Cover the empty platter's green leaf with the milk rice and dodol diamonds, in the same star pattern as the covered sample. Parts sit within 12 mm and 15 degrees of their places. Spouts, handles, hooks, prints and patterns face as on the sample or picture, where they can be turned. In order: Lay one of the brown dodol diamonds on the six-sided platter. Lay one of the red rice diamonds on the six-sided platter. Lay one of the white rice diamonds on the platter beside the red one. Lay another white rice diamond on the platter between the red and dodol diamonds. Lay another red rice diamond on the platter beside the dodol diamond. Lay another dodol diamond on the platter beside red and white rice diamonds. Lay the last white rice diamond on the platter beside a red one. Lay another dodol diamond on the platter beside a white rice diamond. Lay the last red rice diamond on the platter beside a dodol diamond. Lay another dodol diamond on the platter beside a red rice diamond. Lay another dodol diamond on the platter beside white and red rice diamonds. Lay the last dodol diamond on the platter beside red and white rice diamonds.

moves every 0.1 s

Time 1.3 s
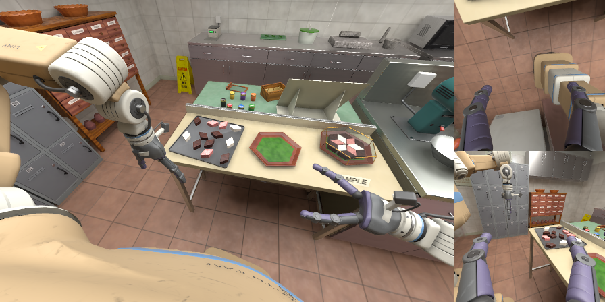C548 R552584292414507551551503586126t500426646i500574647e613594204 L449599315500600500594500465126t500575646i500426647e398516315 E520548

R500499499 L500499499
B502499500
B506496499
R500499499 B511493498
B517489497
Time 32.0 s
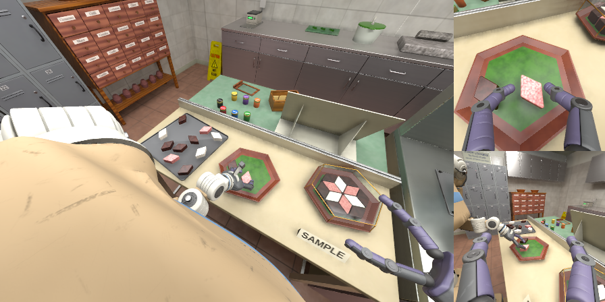C552 R573582267441507581581503559126t500426646i500574647e593592162 L518644327553568550569500427049t500533646i500467647e430605265 E544552

L469483518499488500500
L461491523499485501500
L456496526499484501500
L455500526499483501500
L454501527499482501500
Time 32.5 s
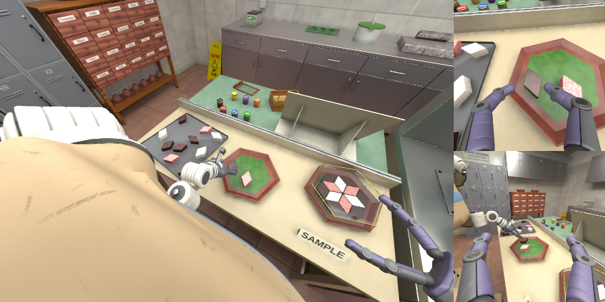C552 R573582267441507581581503559126t500426646i500574647e593592162 L498639340537570561585500448049t500533646i500467647e426603263 E544552

L453500527499482501500e491498506
L454500527500483501500
L456500527500483500500
L460501523499484500500
L466501519499487501500
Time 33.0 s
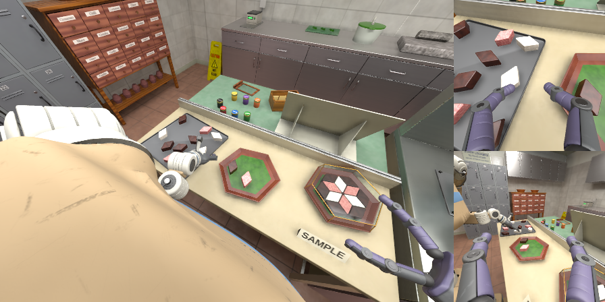C552 R573582267441507581581503559126t500426646i500574647e594592162 L474640354516571568597499477049t500533646i500467647e420602267 E544552

L475500514499491501500
L483499510500493500500
L491499505
hold
hold
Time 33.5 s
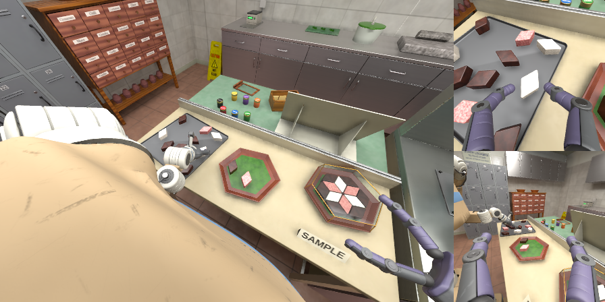C552 R573582267441507581581503559126t500426646i500574647e594592162 L466640359509572569599500488049t500533646i500467647e419602269 E544552

hold
hold
hold
L500499499
hold
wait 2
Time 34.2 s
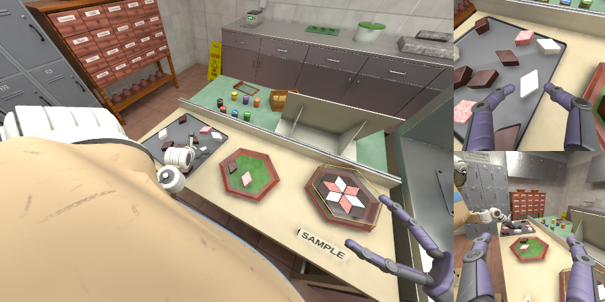C552 R573582267441507581581503558126t500426646i500574647e594592162 L466640359509572569599500488049t500533646i500467647e420602269 E544552

L500505504
L501510510
L501515513
L501518512
L500517507
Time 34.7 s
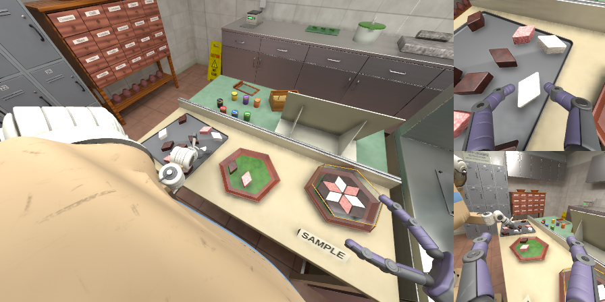C552 R573582267441507581581503558126t500426646i500574647e594592162 L467648364508572569599500488049t500533646i500467647e419602273 E544552

L500513502500501500500
L500506499
hold
L499499499
Lt500495500i500506500
hold
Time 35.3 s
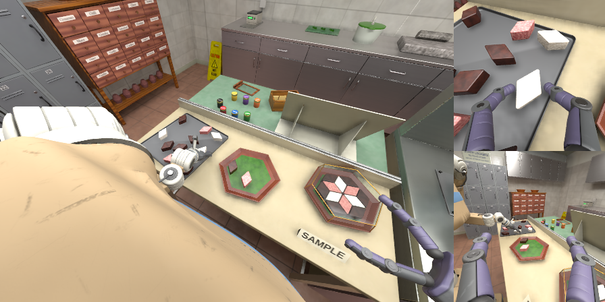C552 R573582267441507581581503559126t500426646i500574647e593592162 L467651364509572569599500487047t500532646i500468647e419602273 E544552

Lt500495500i500506500
Lt500495500i500506500
Lt500495500i500502500
Lt500497499i500505498
Lt500496498i500509497
hold
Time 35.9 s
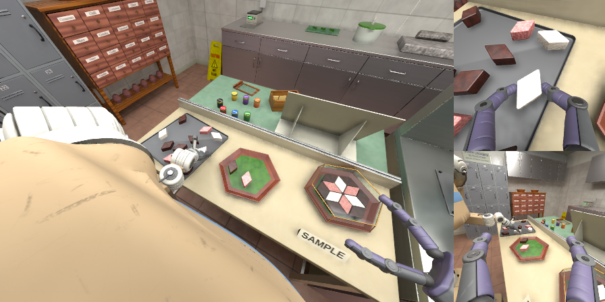C552 R573582267441507581581503558126t500426646i500574647e594592162 L467651364509572569599500487037t500527646i500474647e419602273 E544552

Lt500494499i500509498
hold
hold
L499491500e497499504
L500483499e496499505
L503477497500503500500
